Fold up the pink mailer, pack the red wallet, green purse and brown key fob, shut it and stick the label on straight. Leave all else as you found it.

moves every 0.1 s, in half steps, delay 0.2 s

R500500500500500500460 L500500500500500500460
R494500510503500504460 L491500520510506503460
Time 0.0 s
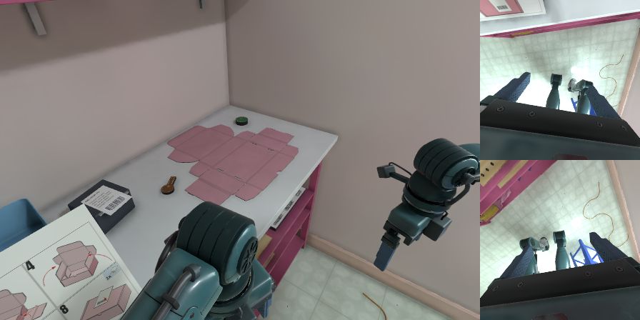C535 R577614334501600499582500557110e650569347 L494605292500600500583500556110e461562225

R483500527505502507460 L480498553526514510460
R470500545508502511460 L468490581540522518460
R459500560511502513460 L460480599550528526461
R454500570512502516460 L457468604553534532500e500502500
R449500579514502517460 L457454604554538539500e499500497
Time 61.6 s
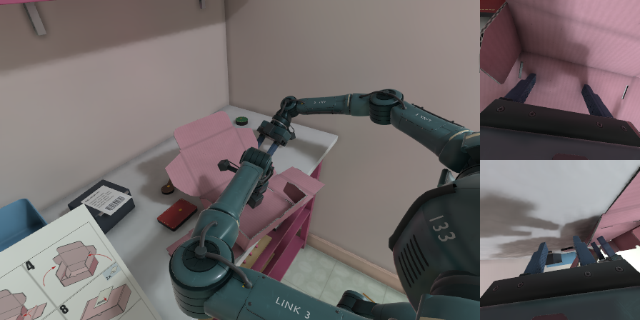C535 R512634444445566450568500426050e603580432 L497642385481596520574501567090e486583303

hold
R497508489496502504500
R499512476491502508500
R509510466491502508500
R519504459491500508500
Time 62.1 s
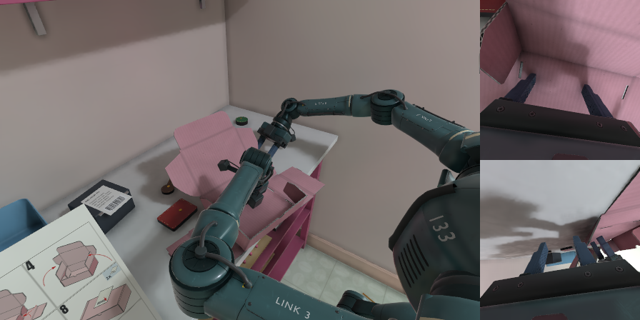C535 R512635441443564449567500426050e605581432 L497642385481596520574501567090e486583303

R522502451490500512500e554500510
R518510441487498515500
R510504444484500518500
R503502448484500518496
R490502454488498511500
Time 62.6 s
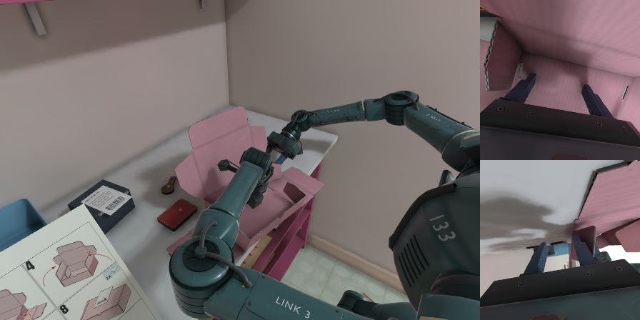C535 R517636429436551443567500426050e617583435 L497642385481596520574501567090e486583303

R481502460496498504485
R478504463499500499500
R478504468497500497481
R479502475496500496500
R482502478496500496483
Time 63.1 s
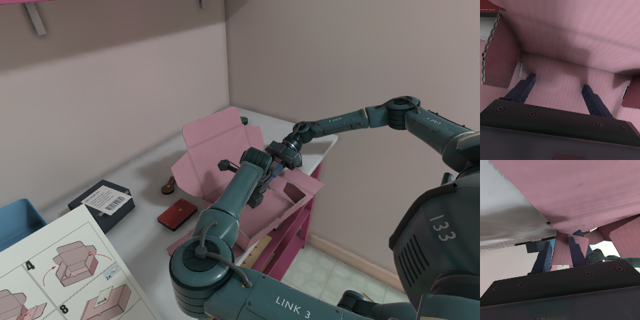C535 R514636417433543440567499425029e619587435 L497642385481596519574501567090e486583303

R483502488497500497500
R485502495497500500489
R486502500
R486502500500500500500
hold
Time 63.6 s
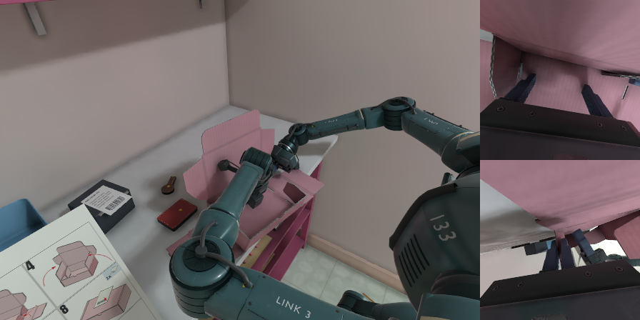C535 R511636414434543438567496426006e616587435 L497642385481596519574501567090e486583303

hold
hold
R490502498500504500510
hold
R492502500
hold
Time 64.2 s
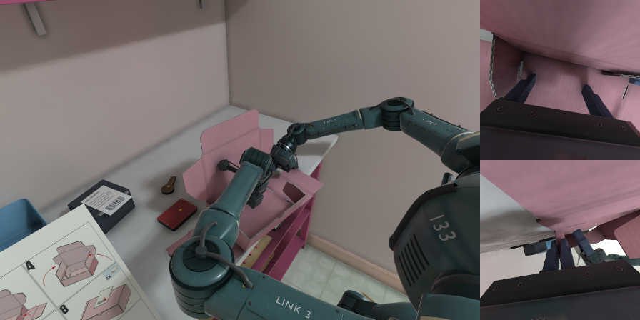C535 R511636414435543437568495427007e615587434 L497642385481596519574501568090e486583303

R503502506504502502516
R514502517507502504500
R525502535507500504521
R528502550e518494502
R531502562510500490509 L504514499
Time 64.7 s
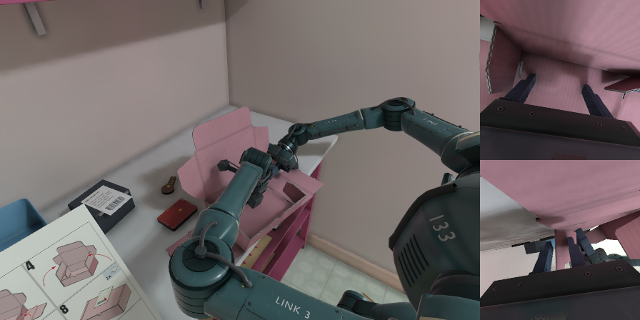C535 R511636415433542439567498426033e617588435 L497642385481596519574501568090e486583303

R531502567525500474500 L504500499
R529494571536494471460 L504486499500492492500
R528480567540482487460 L501474499502474487500
R533478555544470502460 L499466499503458486500
R536488538548462510460 L499462499502448482500
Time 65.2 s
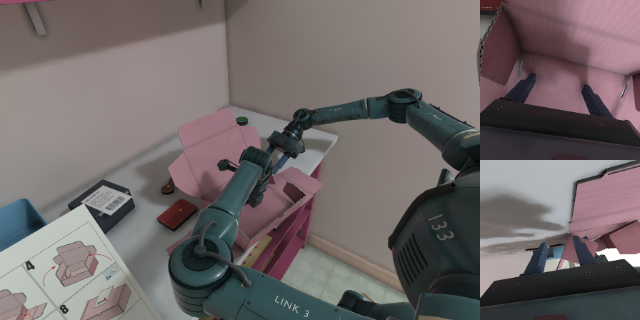C535 R520636432441560446569503427050e618580435 L497641385483597519572499569090e486582303

R542496521551456510500e521472499 L497458494502442479500
R548502507551454510500 L496458490502440479500
R555506497549456508500 L493460487502440479500
R562510490548456510500 L493462484500440480500
R568510482545456510500 L491464481499440479520
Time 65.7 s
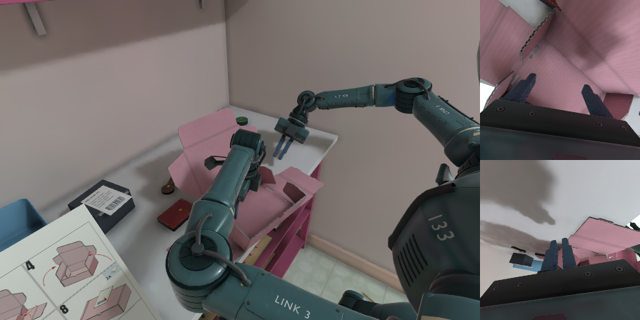C535 R530632441453578459587533465006e623573435 L496630384491599514530489595090e485579302

R574512474544458511500 L489464477498440477500
R576514469541460508500 L485466473496440479500
R572516468534466506500 L484468468496440479500
R560518470525474506500 L478476463496444482500
R544518474517484503500 L477484458495452483500
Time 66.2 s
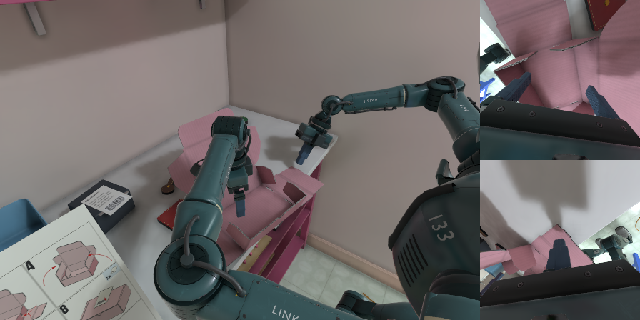C535 R549635435458588477587546519000e644572433 L494620378503599512471490595110e483576298

R527512482508492500500 L477494461496462484500
R510506493503496500500 L477504467499476490500
R503502500 L482508478499488496500
L492504491
hold
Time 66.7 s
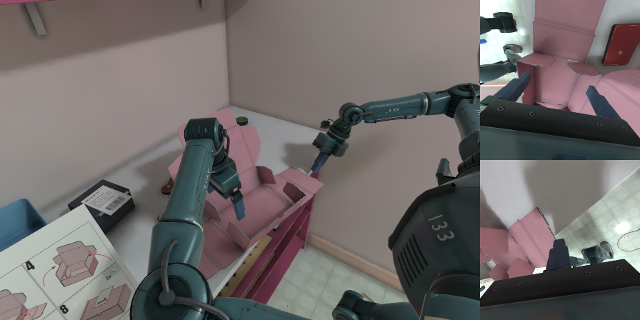C535 R560639429458589484581545537000e656576429 L488616368513598512435499576110e480577288

hold
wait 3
R501500499
hold
hold
hold
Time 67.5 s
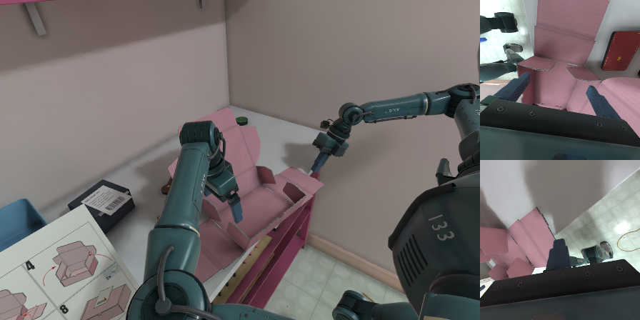C535 R560639429458589483581545537000e656576429 L487617367513598512433500575110e480577287

L496508501503498503500
L493516504504496504500
L494524503e499502493
Re497492500 L497528500501500501500e497506491
L500524500
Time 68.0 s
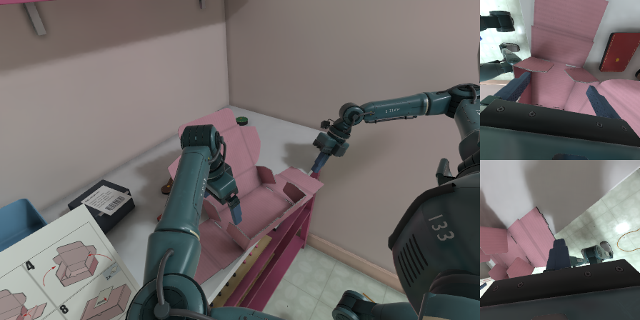C535 R560639429458589484581545537000e656576429 L486619367511598514432497573110e479578286

L500520500500500500489
L500516500
R500500500 L500508500500500500482
L501508499
L501508499500500500486
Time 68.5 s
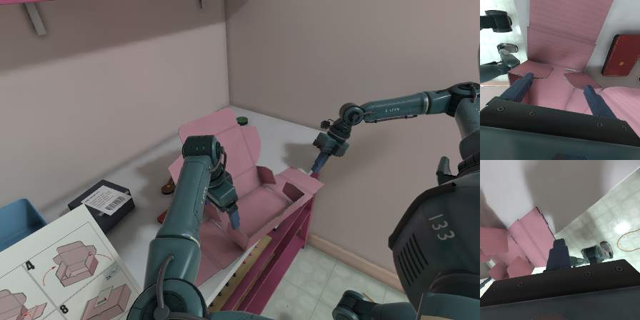C535 R560639429458589484581545537000e656575429 L485624367510598514432497574095e479580285

L504508499
L504508499500500500487
L507508499
L506506500500498500488
L507508499
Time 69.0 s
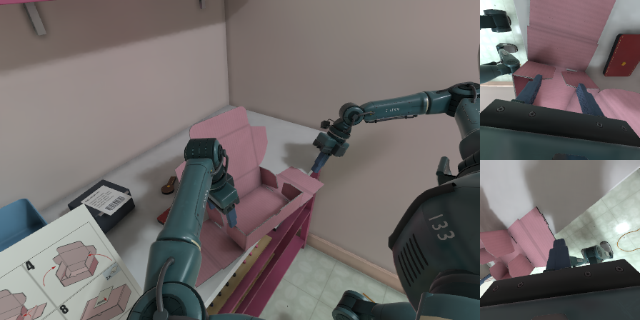C535 R560639429458589484581545537000e656575429 L486625367510598515432496574068e479580284

L507506502499500499488
L507508502
L508508503497500497500
L511510503496500496500
L511512503494500494500
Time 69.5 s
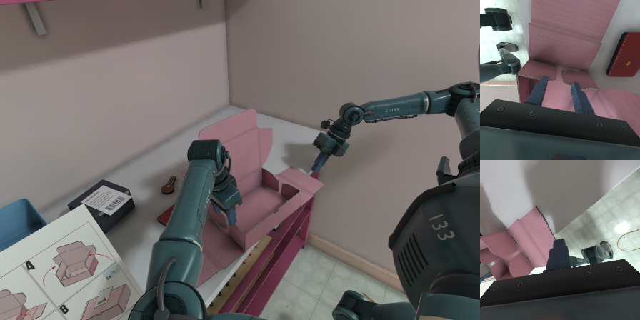C535 R560639429458589484581545537000e656575429 L488627367511598514432497573045e479581285

L507514502
L501516499
L500516497
L500516497497502500500
hold
